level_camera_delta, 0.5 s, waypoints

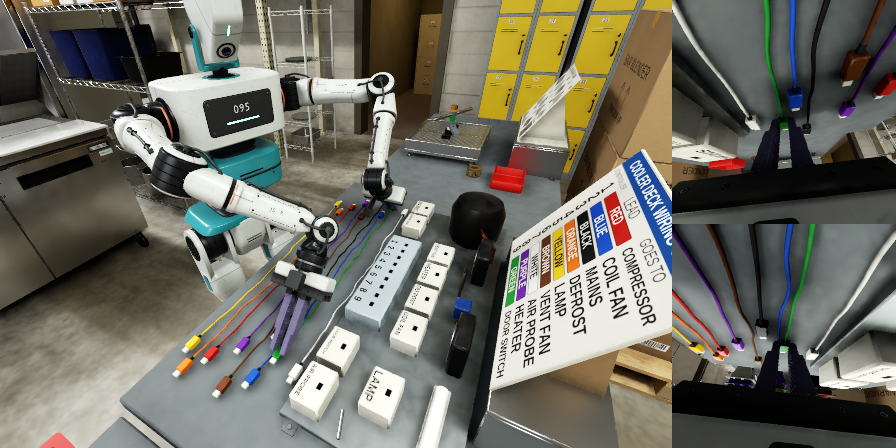R -133 578 417, -34 70 -62, 87 0 -49, 15. L 183 580 980, 33 70 63, -88 -1 48, 15. Base. Camera 599, -2 55 83, 100 3 0

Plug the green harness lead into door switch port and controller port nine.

R500497500503506493486 L498479494493494497485 B500500500
